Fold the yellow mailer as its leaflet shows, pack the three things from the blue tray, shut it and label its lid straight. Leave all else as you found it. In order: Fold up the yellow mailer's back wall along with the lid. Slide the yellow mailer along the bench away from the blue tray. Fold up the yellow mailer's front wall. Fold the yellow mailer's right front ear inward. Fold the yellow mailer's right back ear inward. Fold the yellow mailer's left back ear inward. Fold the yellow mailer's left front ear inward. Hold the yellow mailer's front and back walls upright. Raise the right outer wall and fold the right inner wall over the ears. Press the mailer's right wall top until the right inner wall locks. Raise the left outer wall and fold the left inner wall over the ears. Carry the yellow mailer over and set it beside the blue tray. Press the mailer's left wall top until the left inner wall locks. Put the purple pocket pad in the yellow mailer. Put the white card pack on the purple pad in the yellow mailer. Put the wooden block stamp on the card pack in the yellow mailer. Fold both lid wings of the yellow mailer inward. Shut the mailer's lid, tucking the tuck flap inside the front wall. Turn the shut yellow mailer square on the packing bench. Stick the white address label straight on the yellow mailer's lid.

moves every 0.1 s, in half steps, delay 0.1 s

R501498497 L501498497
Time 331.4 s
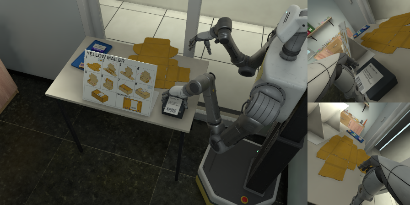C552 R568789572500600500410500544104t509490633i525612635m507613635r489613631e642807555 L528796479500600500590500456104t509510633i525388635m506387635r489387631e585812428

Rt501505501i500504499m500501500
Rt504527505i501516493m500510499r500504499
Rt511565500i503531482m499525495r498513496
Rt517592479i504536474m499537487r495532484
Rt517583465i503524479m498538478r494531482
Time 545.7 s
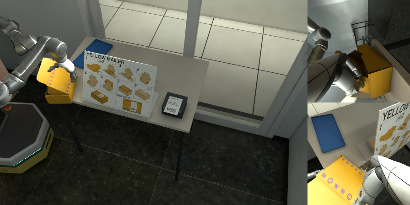C552 R368787524435576506576564510104t508485630i525613635m507618632r489618628e317748456 L351801550591538487511508599000t516465633i524451634m507450635r489444631e251799643

R505534513503510508500 Lt506487496
R502546504502506504500 Lt506487496
R496544500 Lt506487496i499508497r500501500
R492534499 Lt506487496
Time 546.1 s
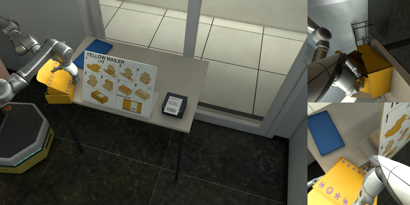C552 R369795527430571512572569506104t508485630i525613635m507618632r489618628e318750461 L351801550591538487511508599000t516465633i523451634m507450635r489445631e251799643

R492516499 Lt505487496
Ri500504497 Lt506487496r500501500
Ri500505497 Lt506487496
Ri500506496 Lt506487496
Ri501507495 Lt506486496r500501499
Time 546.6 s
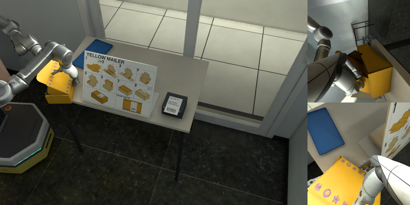C552 R368798527431571512572569506104t508485630i524614634m507618632r489618628e317753461 L351801550591538487511508599000t516466633i524452634m507450635r489446631e251799643

R498498498i501505496 Lt506486496
Ri500500499 Lt506486496
R498498496 Lt506486496
Lt506486496r500499500
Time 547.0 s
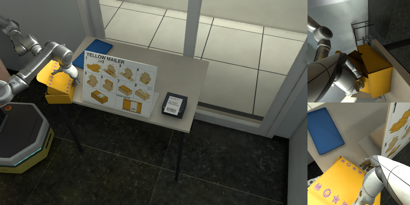C552 R368798527431571512572569506104t508485630i525619631m507618632r489618628e316753461 L351801550591538487511508599000t516466633i524452634m507450635r489447630e251799643

Lt506486496
Lt506486496
Lt506486496
Lt506486496r500499501e519488514
Lt506486496e540470537
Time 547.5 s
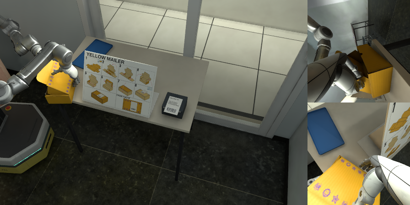C552 R368798526431571512572569506104t508485630i525618632m507618632r489618628e316753461 L351801550591538487511508599000t516466633i524452634m507450635r489446630e251799643

Lt506486496e555458548
L500500498t506486496r500501500e559454547
Lt507486496e562452543
Lt507486496e562450539
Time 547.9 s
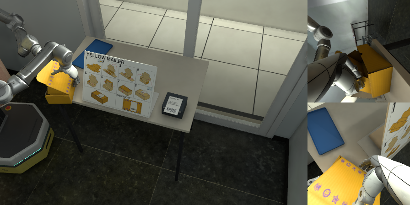C552 R368798526431571512572569506104t508485630i525618632m507618632r489618628e316753461 L351801549591538487510508599000t516466633i524452634m507450635r489445631e261791651

Lt507486496r500501500e564446535
Lt507486496e565442531
Lt507486496e570438526
Lt507486496r500501500e574432522
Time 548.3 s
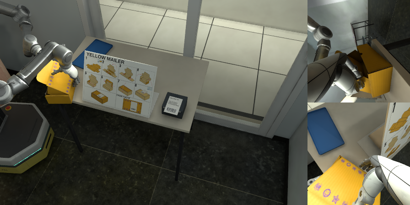C552 R368798526431571512572569506104t508485630i525618632m507618632r489618628e316753461 L351801550592538487510508599000t516466633i524452634m507450635r489447631e273780659

Lt507486496e577426517
Lt507486496e580422509
Lt507486496r500501499e560440503
Lt507486496
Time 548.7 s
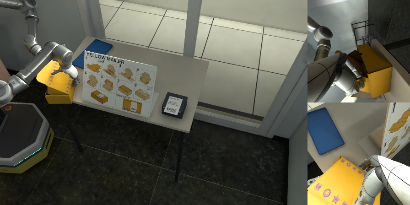C552 R368798526431571512572569506104t508485630i525618632m507618632r489618628e316753461 L351802550592538487511508599000t516466633i524452634m507450635r489447631e288765663

Lt507486496
Lt507486496r499500500
Lt507486496
Lt505490498i498505498
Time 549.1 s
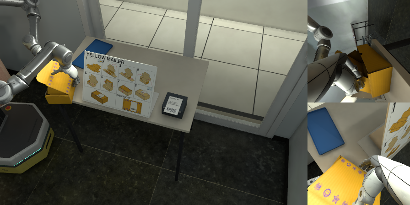C552 R368798526431571512572569506104t508485630i525618632m507618632r489618628e316753461 L351802550591539487511508599000t516465633i524452634m507450635r488447631e292762663

L498498498498500498500t501497500i500502500m500501500r501500500
Lt500501500i500499500m500499500
L498500498500500496500r501499500
Lm500499500e504500496
L498500498500500498500t500500499i501497501m500498500r500498500
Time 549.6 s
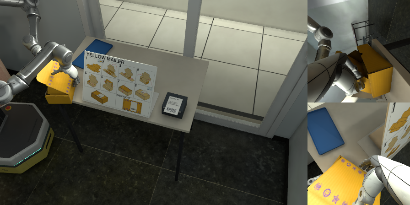C552 R368798526431571512572569506104t508485630i525618632m507618632r489618628e316753461 L351801549592537487511509599001t516468634i524452633m507449635r489447631e291763663

L500498500500500498500t500502499i502491503m500496500r500496500
L500498500500500496500t499506500i501486502m500490500r500491500
Lt499509501i501480500m500487500r500489500
L496500498500500496500t499505501i500483501m500486501r500490500
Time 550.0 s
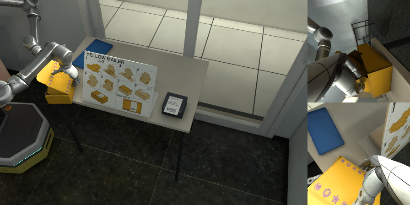C552 R368798526431571512572569506104t508485630i525618632m507618632r489618628e316753461 L352801550593535487511508599010t515471633i524446636m507444635r489442630e291763663

L492496499t500501500i500490500r499492501
L477488508500500502500t500498500
L456480515499502506500t500497501
L436476515499502508500t500497500r500499500
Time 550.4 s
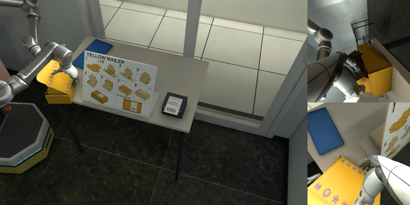C552 R368798526431571512572569507104t508485630i525618632m507618632r489618628e316753460 L350801550593534487511508599028t514475634i524430635m507430636r489431631e290763664

L430476510499498506500t500497500e488486519
L441480502497496506500t500497500
L459484491493492507500t500497500
L476486483487488513500t500497500
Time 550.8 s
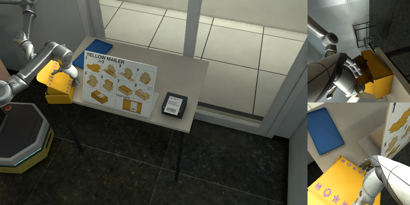C552 R368798526431571512572569506104t508485630i525618632m507618632r489618628e316753461 L336796553591539487510510599025t515471634i524430635m507430636r489430631e286760668

L486482478482482516500
L491480477480480520500
L489480475480478520500
L489480475478478520500
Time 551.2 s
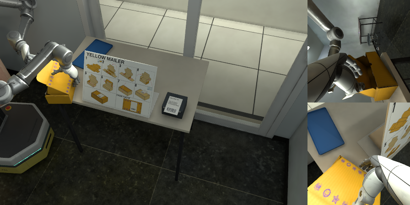C552 R368798526431571512572569506104t508485630i525618632m507618632r489618628e316753461 L333793549587549492496522597022t515469634i524430635m507430636r489430631e285767664

L489478475477478522500e503542458
L489480475477476522500e503542454
L491478475478476520500e501542452
L491480477478478520500
